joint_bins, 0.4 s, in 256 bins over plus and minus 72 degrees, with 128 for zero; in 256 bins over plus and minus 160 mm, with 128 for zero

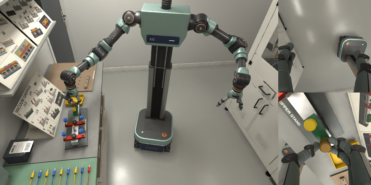R joints 25 40 62 -148 91 -99, 498 -571 123, 0 -6 -100, -16 -99 6, 18, tips 0 -19 145, 12 16 146, -12 17 147. L joints -14 64 100 -118 81 -81, 378 502 138, 0 0 -100, 0 -100 0, 126, tips 0 75 145, 12 -74 147, -12 -74 147. Torso joints 880. Base. Camera 1345 5 1046, -74 -10 -66, -14 99 1

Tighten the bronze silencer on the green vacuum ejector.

135 126 118 125 131 203 3 128 131 128 128 126 128 128 126 127 128 128 128 128 128 128 255 128 128 128 128 128 128 128 128 128 128 128 128 128
